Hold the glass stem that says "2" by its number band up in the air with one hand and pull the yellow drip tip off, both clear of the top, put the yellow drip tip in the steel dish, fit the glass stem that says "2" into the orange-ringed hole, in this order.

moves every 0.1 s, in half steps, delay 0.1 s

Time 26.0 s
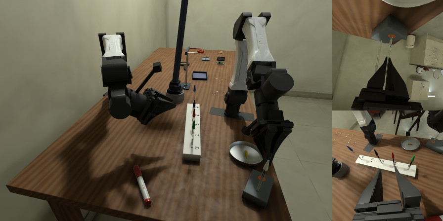C530 R507579396580555522526500404036 L566601342490561421599501488005

L501522513507500498500
L503522514509498499500
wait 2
L503522514509500499527
L503522514
hold
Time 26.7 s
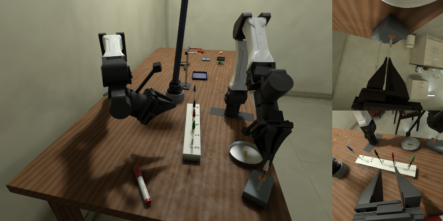C530 R507579396580555522526500404036 L566601342490561421599501488018

L502520511507500498500
L502518511
L501498515503500499500
L500478522497500501500
L506464541
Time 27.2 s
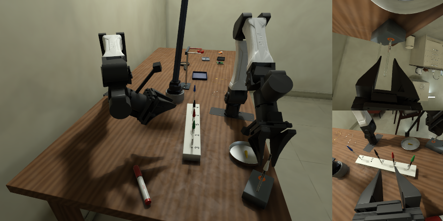C530 R507579396580555522526500404036 L566601344490562422599501488032

L506462556
L506466562
L508472557500500500500
L507482543
L506492530
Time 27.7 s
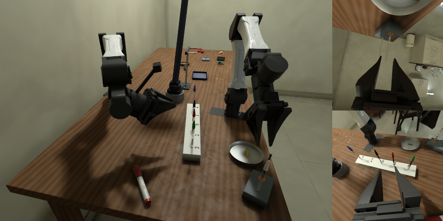C530 R507579396580555522526500404036 L568592356490560420599501488032

L502498516
hold
L500502504
hold
hold
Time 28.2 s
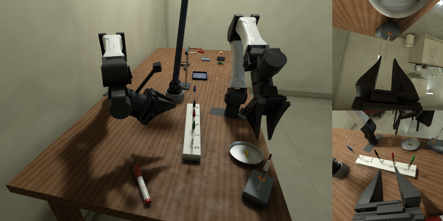C530 R507579396580555522526500404036 L568591359490560421599501488032

hold
hold
hold
hold
hold
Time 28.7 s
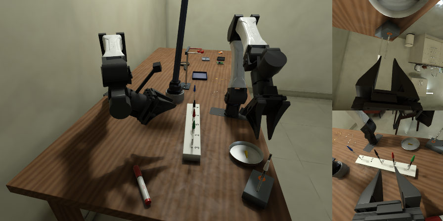C530 R507579396580555522526500404036 L568591359490560421599501488032

done
